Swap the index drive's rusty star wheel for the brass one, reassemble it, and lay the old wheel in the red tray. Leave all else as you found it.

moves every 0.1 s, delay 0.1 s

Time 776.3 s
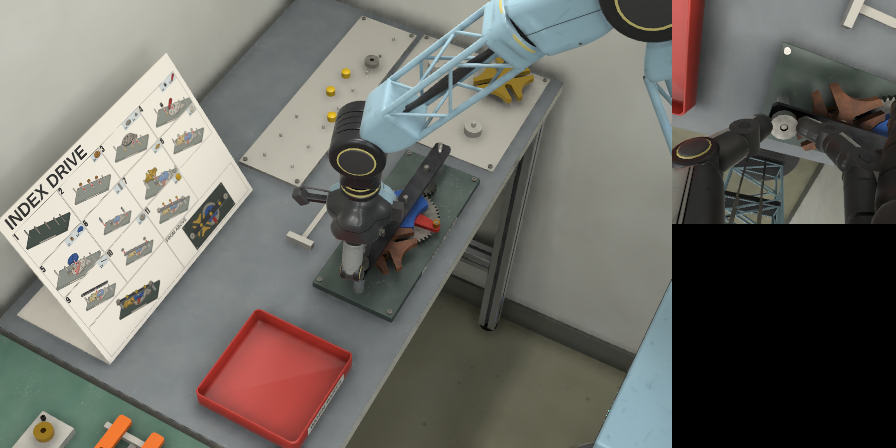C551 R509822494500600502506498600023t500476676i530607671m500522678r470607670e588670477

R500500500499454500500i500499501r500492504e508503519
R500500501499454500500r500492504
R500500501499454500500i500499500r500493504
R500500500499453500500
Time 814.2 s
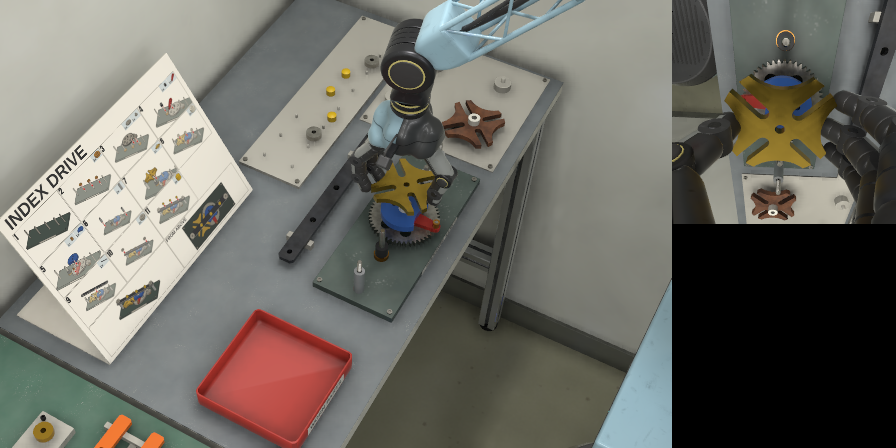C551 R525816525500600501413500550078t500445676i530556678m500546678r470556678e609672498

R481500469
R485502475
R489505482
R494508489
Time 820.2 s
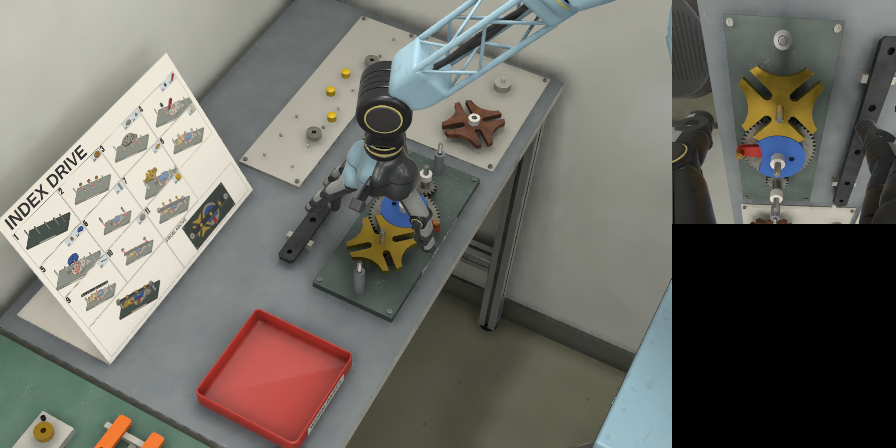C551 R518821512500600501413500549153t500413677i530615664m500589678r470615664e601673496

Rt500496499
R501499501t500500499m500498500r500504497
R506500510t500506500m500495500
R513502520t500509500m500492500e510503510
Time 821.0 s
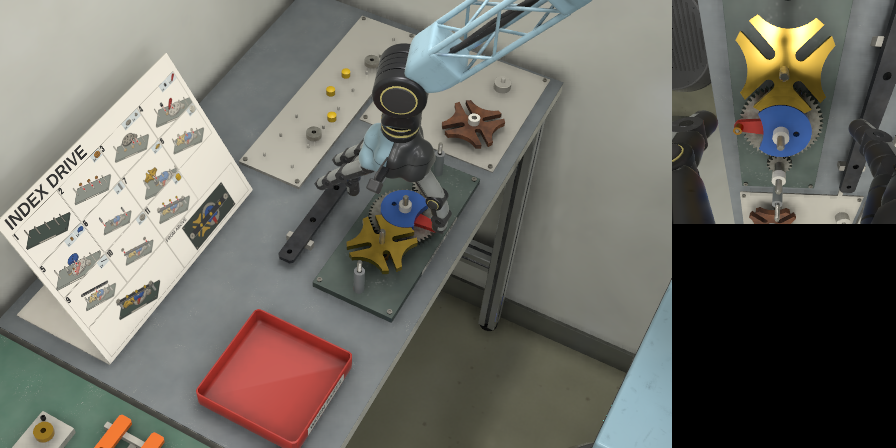C551 R526822525500600501413500549135t500420677i530624657m500578678r470625657e607674501

R531506551500500501500t500506500m500490500e522506519
R531505550501500501500t500506500m500489501e523507520
R531505550501500501500t500507500m500489501
R531505549501501501500t500508500m500488500
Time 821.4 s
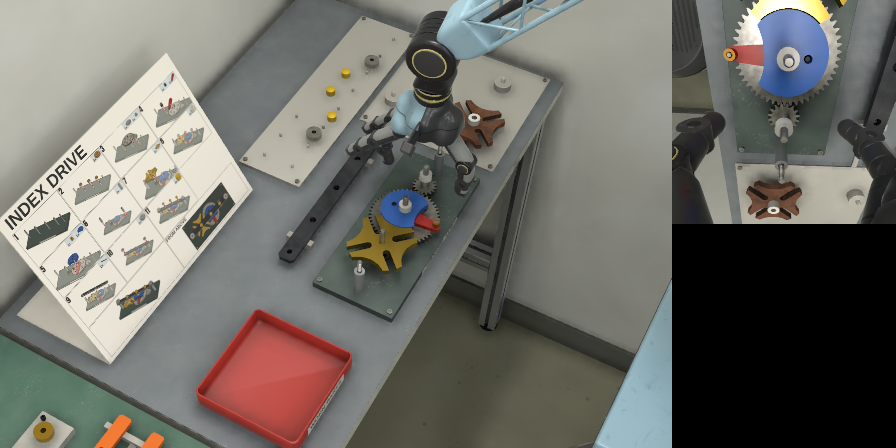C551 R541825550498600501413498549112t500429676i530624657m500564678r470625657e619678512

R530505549501501501500t500508500m500489500
R529505548501500501500t500508500m500489500
R527505544t500508500m500489496e519513519
R524505539t500509499m500489490
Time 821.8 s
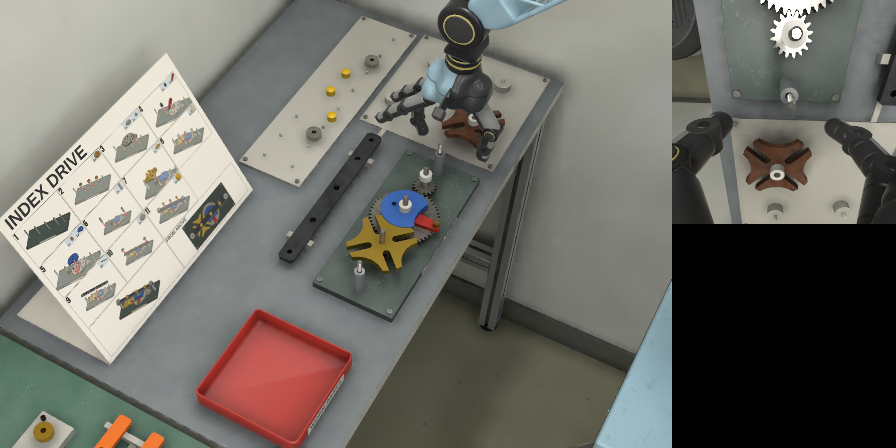C551 R552827568497600501413496550093t500436676i530624657m500552678r470625657e625681517

R521505533t500509500m500489486
R517505528t500510500m500490486
R513506522t500509498m500496492
R509507515t500510493m500497496
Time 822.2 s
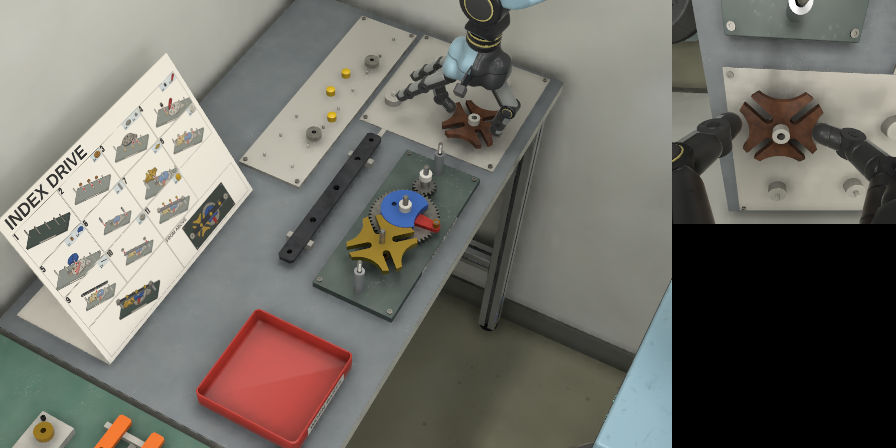C551 R562829584496600502413496550067t500446676i530624657m500536664r470625657e631686524

R504505507t500511488
Rt500511484
Rt500510490m500498499
Rt500506500i500496503m500490497r500497502
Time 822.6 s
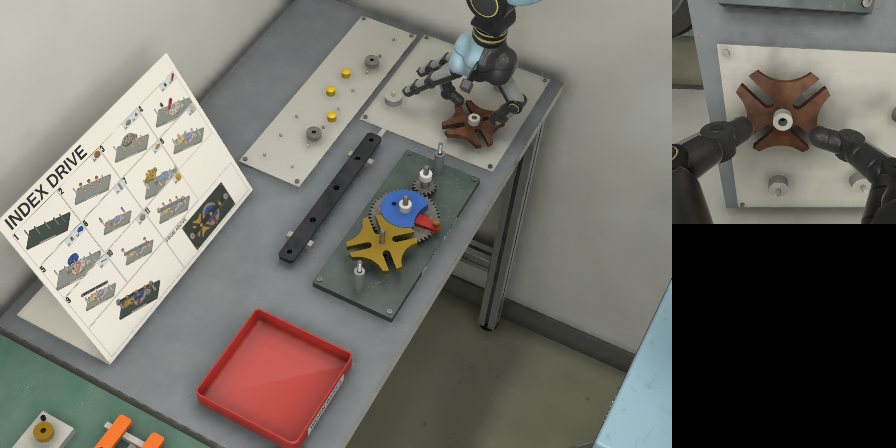C551 R564831588497600502413496550050t500460665i530624657m500533660r470625657e632688526

Rt500497502i500501499m500499500r500500499
Rt500499498r500501499
R500507501t500501496m500500502
R499516502t500503497m500496501
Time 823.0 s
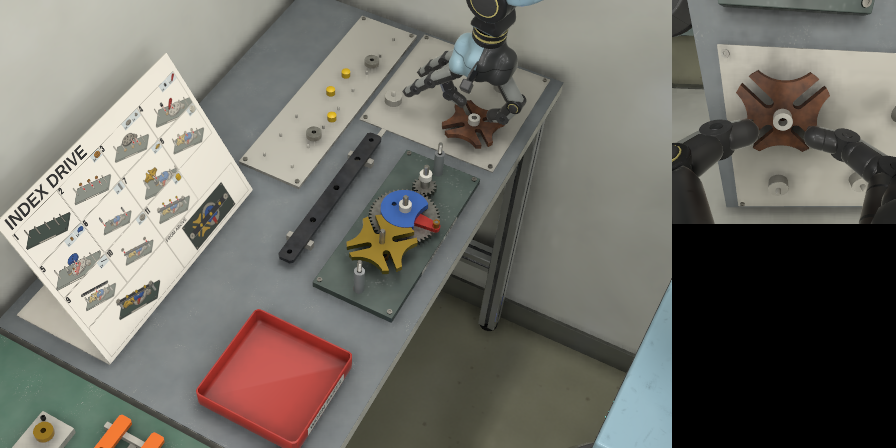C551 R564831588497600502413496550044t500463661i530624658m500530660r470624657e632688526

R499519501t500503499m500495500
R499516500m500495500
R499509500t500505500m500495500
Rt500506500m500495500
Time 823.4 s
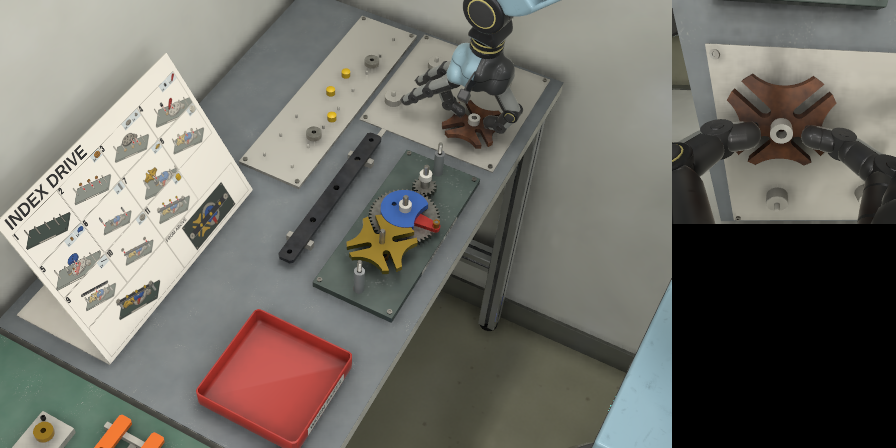C551 R564838588497600502413496550037t500466658i530625657m500526660r470625657e630691530

Rm500495500
Rt500504500m500495500
Rt500504500m500495500
Rt500504500m500495500
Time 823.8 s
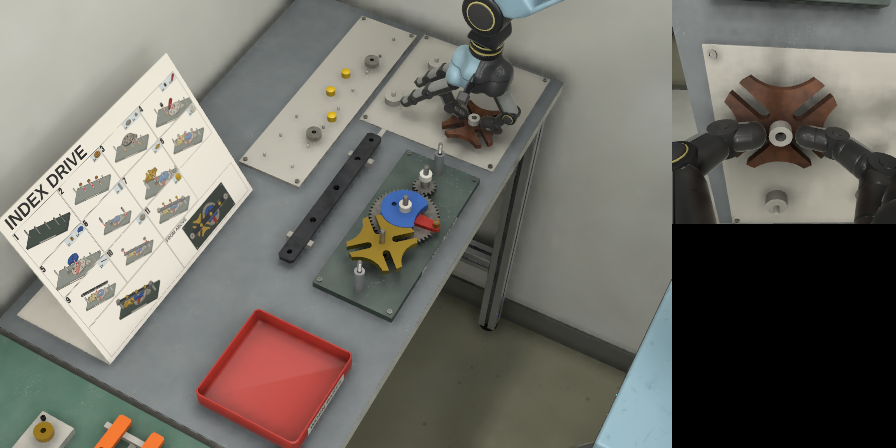C551 R564839588497600502413496550025t500472658i530625657m500520660r470625657e630692530

Rt500504501m500495500
Rt500500501m500499499
Rt500502499i500496504m500495497r500496504
Rt500504498i500493506m500492495r500493506
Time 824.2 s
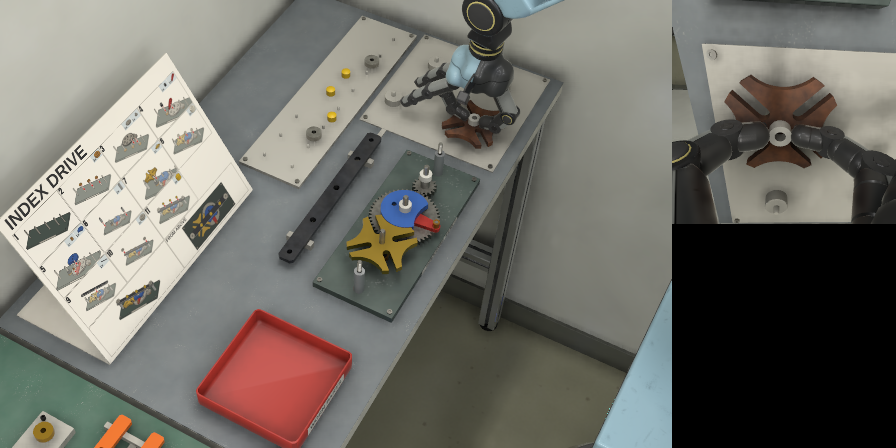C551 R564839588497600502413496550019t500474658i530625657m500517661r470625657e630692530

Ri500493506r500493506
Rt500505498i500492506m500492497r500492506
R500496500i500492506r500492506
R500490500i500492506r500492506
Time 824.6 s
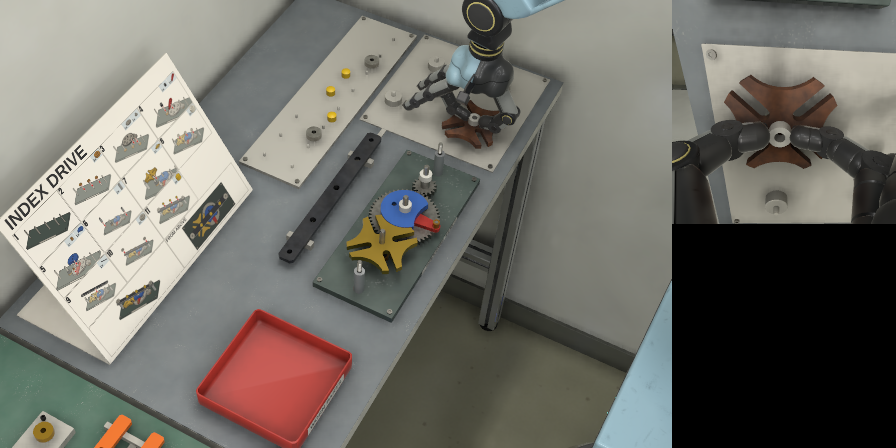C551 R564839588497600502413496550017t500475657i530617663m500515659r470617663e630692530

R499480497i500492505r500492505e507491492
R497471494t500503499i500492505m500495498r500492505
R491466485t500502500i500493504m500497499
R484465474t500503499i500495503m500496498r500496502
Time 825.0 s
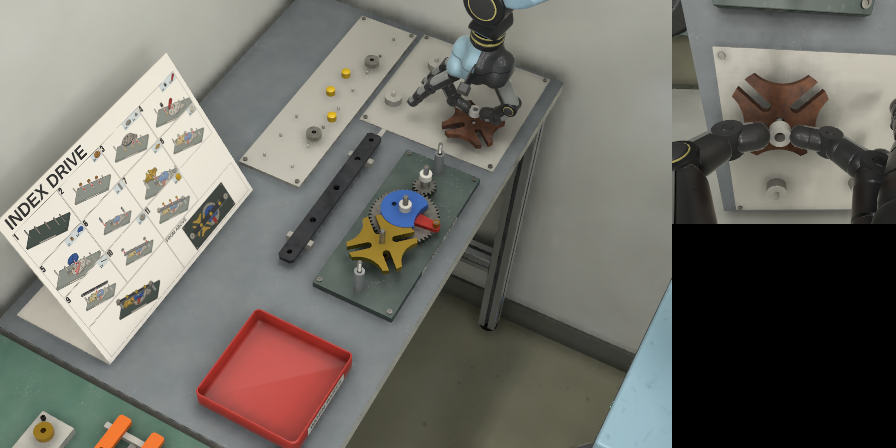C551 R563831587497600502413496550017t500475657i530607670m500515660r470607670e632688526

R477473462t500502499i500498501r500498501
R471483453t500503499m500495498
R467493448i500498501r500498501e484487480
R467498445t500504498i500497501m500494497r500496502
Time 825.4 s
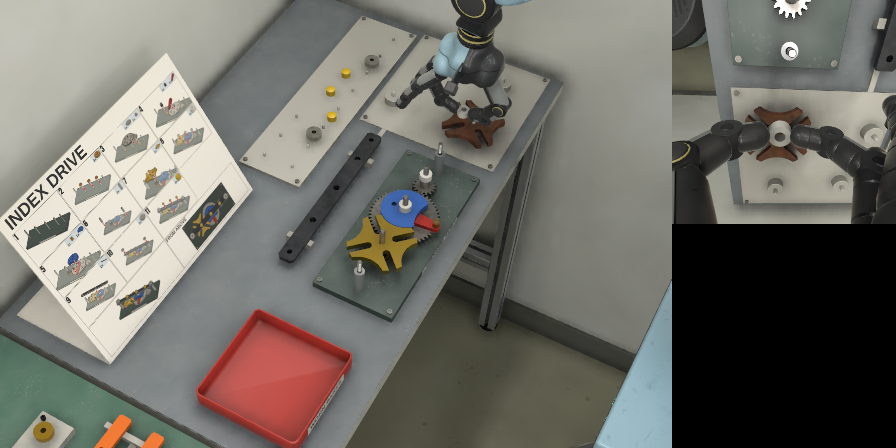C551 R552819569496600503413496550018t500475658i530603672m500516660r470603672e626677512

R468500445i500495502m500493496r500495502
R467500445t500505498i500495502m500492496r500495502
R468500446i500496502r500496502
R470500449i500497502r500497502e482495486
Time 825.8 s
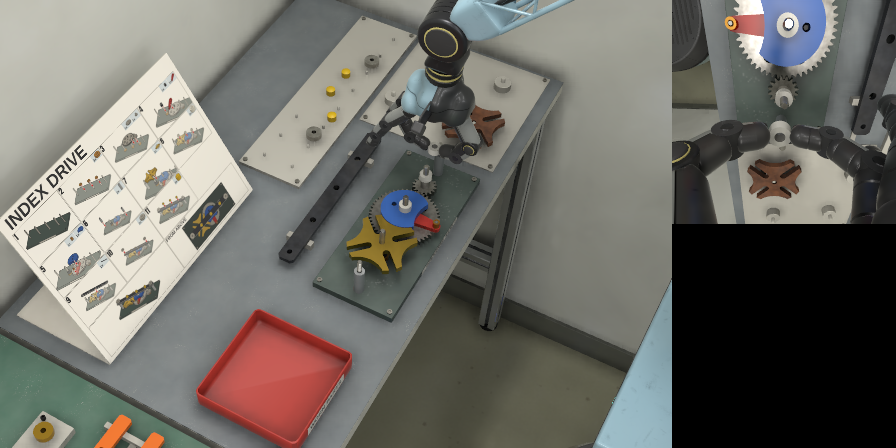C551 R539819548497600503413496550017t500475657i530598674m500515660r470598674e619674505

R472499453e484497488
R474499456e483498488
R477500461e484499489
R479500466e486499491
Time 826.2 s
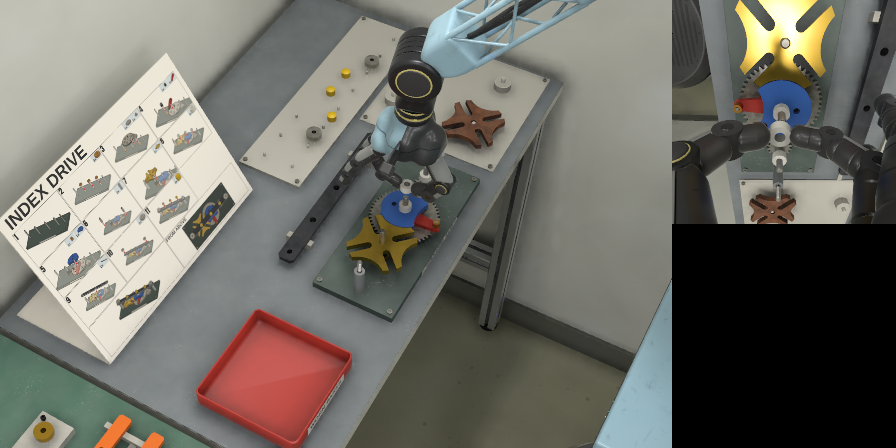C551 R527819526497600502413496550017t500475657i530596676m500515660r470596676e611672499

R483503473i500499500m500493497r500499500e487501495
R487507478t500502499m500496498
R492511486i500504498m500497499r500505497
R496512493i500508496r500508496
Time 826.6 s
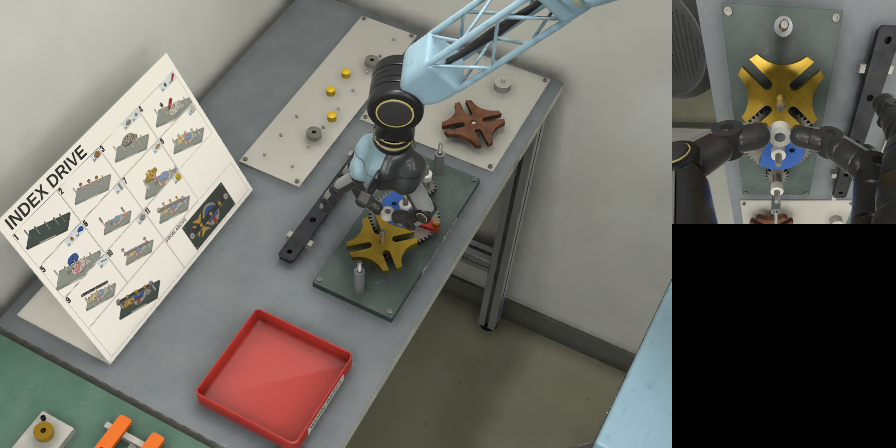C551 R519820514497600502413496550017t500475657i530594676m500515660r470594677e604672496

R499508498i500509495r500509495
R500503500i500507496m500496498r500507496
hold
R500500500i500503498r500503498
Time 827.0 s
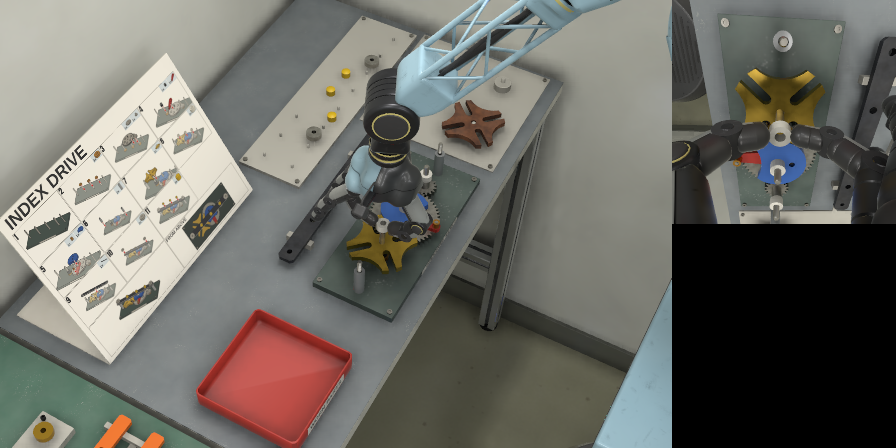C551 R518824512497600502413496550018t500475657i530603672m500516661r470603672e602673497

hold
R500501500
R499503500
R499505501
R500505501
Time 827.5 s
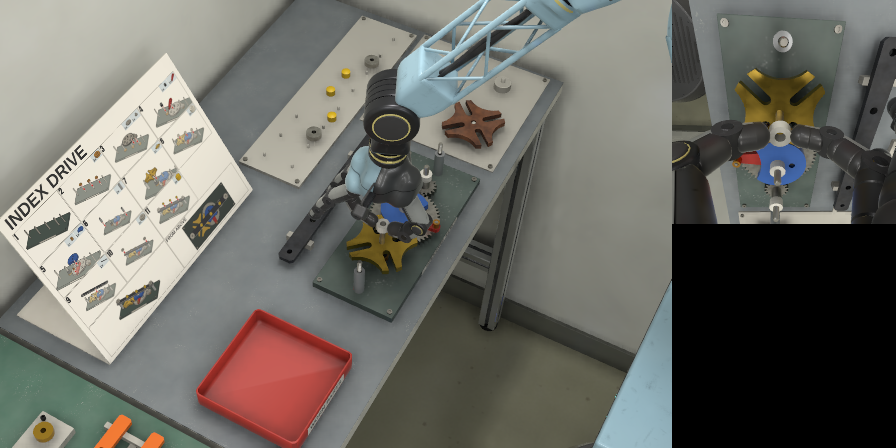C551 R518824512496600502413496550018t500475657i530606670m500516661r470606670e601674497

R500505500
R500505499
R500505500
R500505501
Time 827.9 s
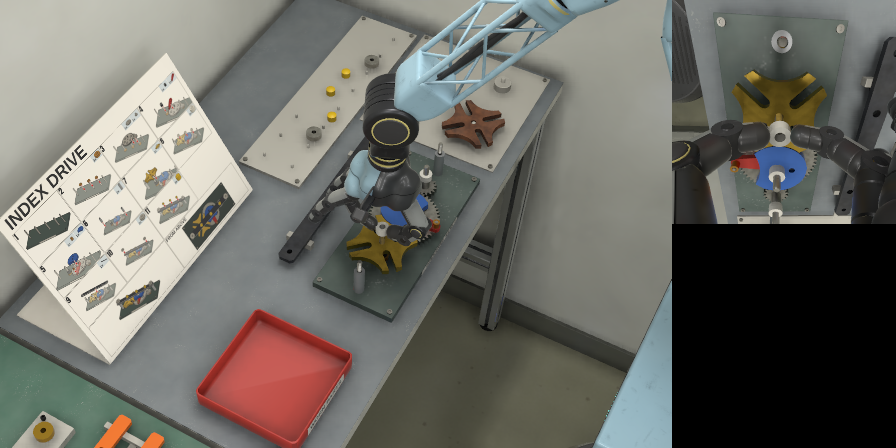C551 R518827512497600502413496550018t500475657i530606670m500516661r470606670e600675498

R500505500
R500505500
R500505500
R500505500
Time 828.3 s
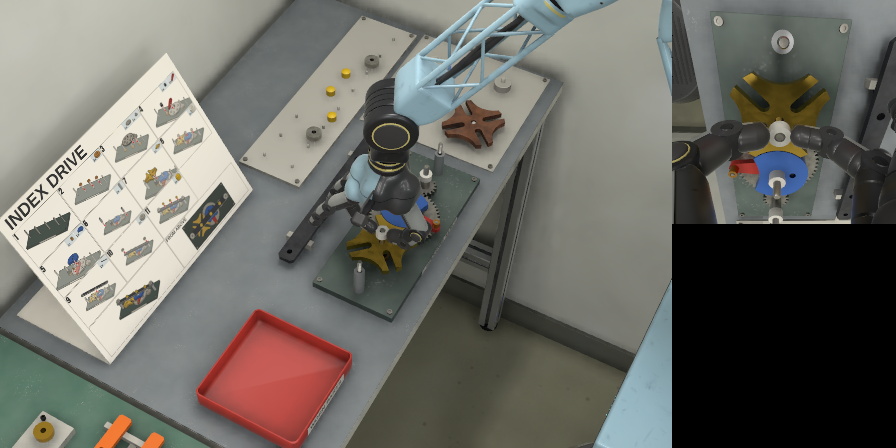C551 R518829512497600502413496550018t500475657i530606670m500516660r470606670e599676499

R500505500
R500505500
R500505500
R500505500
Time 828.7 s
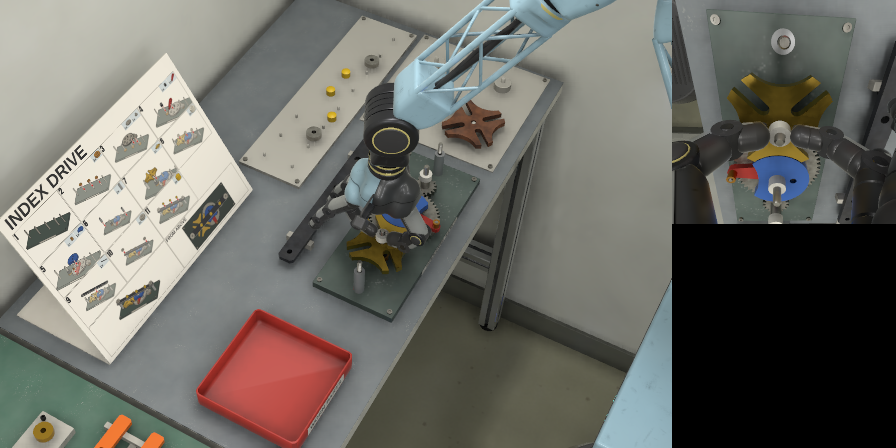C551 R518831512496600502413496550018t500475657i530606670m500516660r470606670e598677499

R500505500
R500505501
R500504501
hold
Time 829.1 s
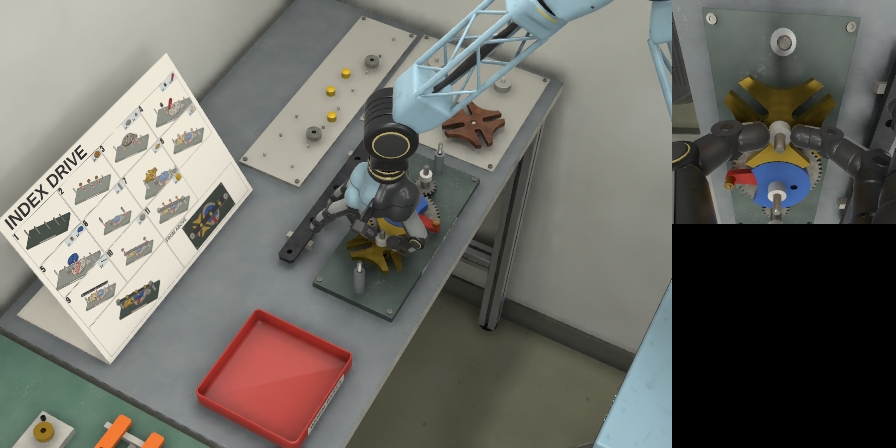C551 R518833512497600502413496550018t500475657i530606670m500516660r470606670e596678500

R500500500m500495498
Ri500499501r500499501
Ri500498502r500498502
hold
hold
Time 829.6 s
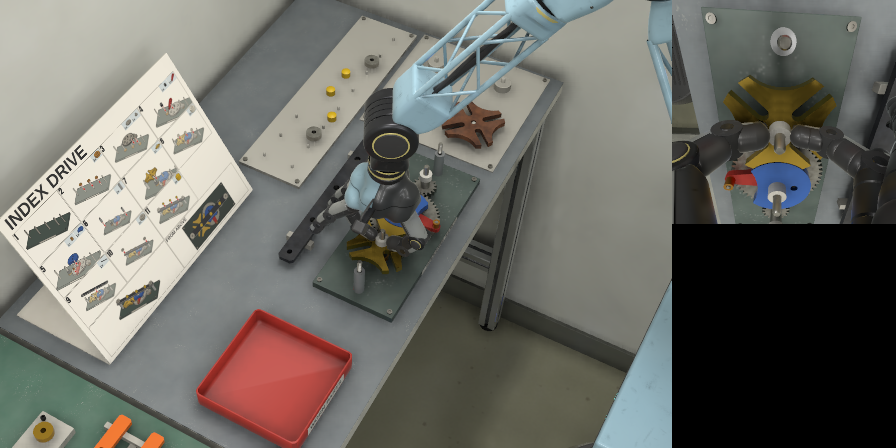C551 R518833512497600502413496550018t500475657i530605671m500516660r470605671e596678500

hold
R500501500t500501500m500497499
R500502500t500501500m500499500
Rt500499500i500501500m500501500r500501500
hold
Rt500498500m500501500
Rt500498500m500502500
Rt500494500m500506500
R500499500t500490502i500509494m500514500r500509494
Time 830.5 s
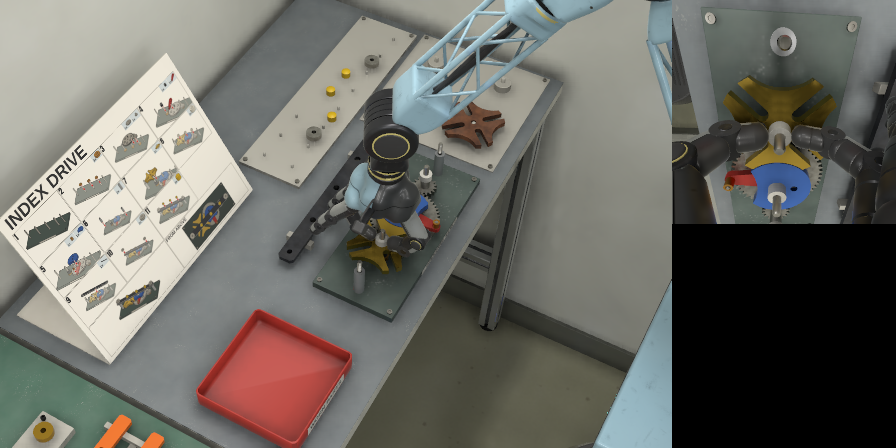C551 R518834512497600502413496550021t500473656i530605672m500517660r470606672e596678500

R500489500t500488502i500514490m500516500r500511492
R500477500t500489502i500515489m500510500r500511492
R500470500t500498500m500502500r500510492
R500472500t500503500i500506494r500509493
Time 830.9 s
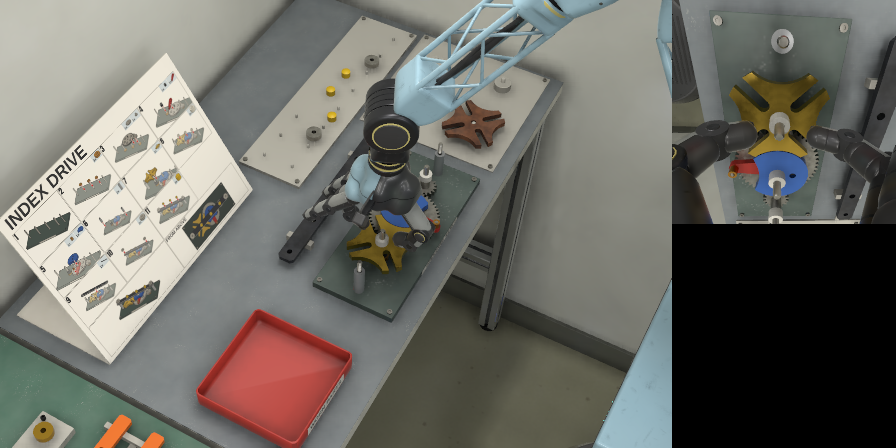C551 R518827512496600502413496550047t500462658i530619662m500532660r470616664e599675498

R500484500t500506500
R500495500t500505500i500503497r500504497
R500500500i500503497
Ri500503497
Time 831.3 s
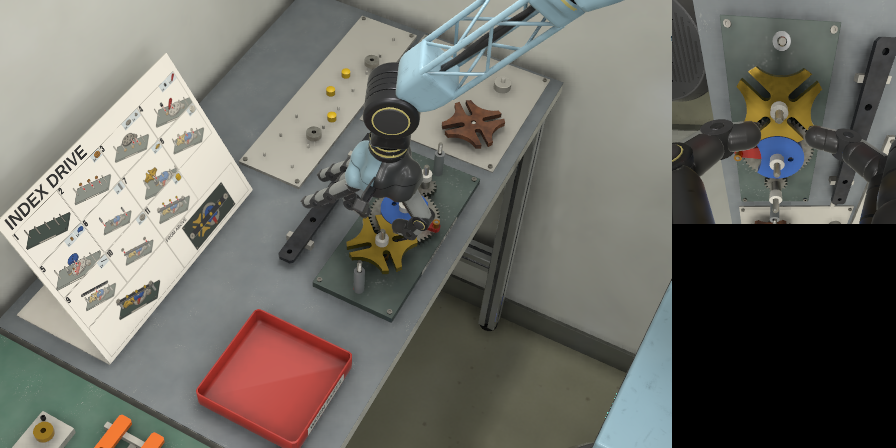C551 R518821512496600502413496550040t500467658i530620661m500530660r470624657e603672495

Rt500501501i500505496m500500501
Rt500494508i500501499m500506507r500497502
Rt500477518i500493505m500525517r500487510
Rt500454519i500479513m500546518r500481513
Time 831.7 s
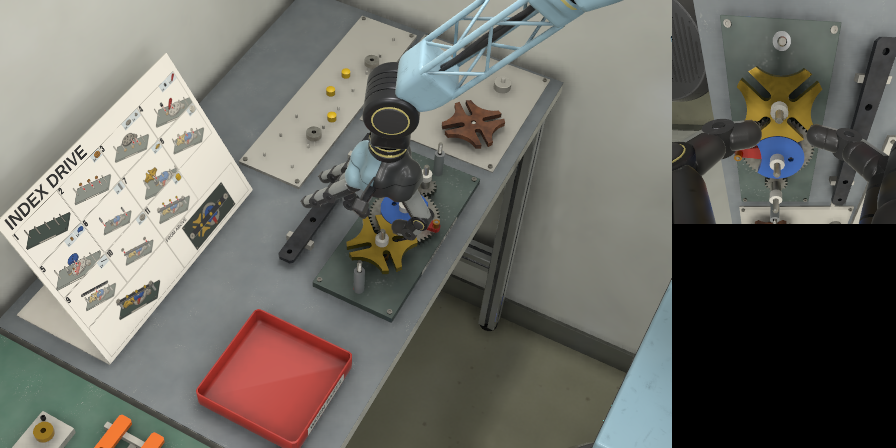C551 R518821512496600502413496550047t500465662i530619662m500534665r470619662e603672495

Rt500453512i500481512m500550510r500477513
Rt500461501i500483508r500487507
Ri500492502m500515498r500496501
Rm500505499
